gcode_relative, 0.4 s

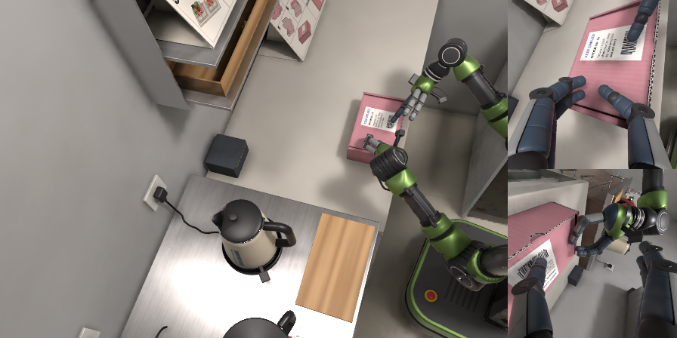R 481 -169 154, 20 94 -28, -34 34 88, 126, tips 0 -78 144, 12 74 147, -12 74 147. L 528 -83 96, 61 -54 -58, -79 -33 -52, 18, tips 0 17 145, 12 -18 147, -12 -18 146. Base. Camera 345 642 1386, 34 -33 -88, -87 -48 -16

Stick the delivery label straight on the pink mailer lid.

T1 G91 G1 X0.7 Y0.2 Z23.2
T1 M100 (thumb) 0.0 2.4 1.7
T2 G91 G1 X0.6 Y0.6 Z0.0 A0.0 B0.0 C0.0 S86.9
T2 M100 (thumb) 0.0 35.6 -7.5
T2 M100 (index) 0.0 -25.3 0.1
T2 M100 (middle) 0.0 -25.3 0.1
